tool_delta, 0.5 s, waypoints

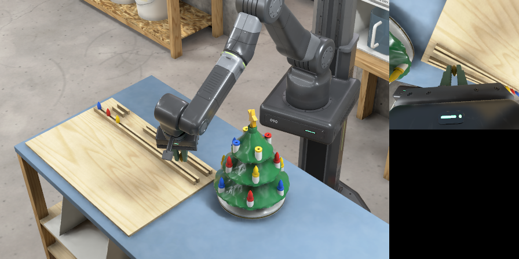R -93 1219 1392, 4 96 29, -99 0 16, 12. Base. Camera 1298, -3 63 78, 100 4 0

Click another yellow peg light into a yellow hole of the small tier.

R530439406494498482488 B500500500
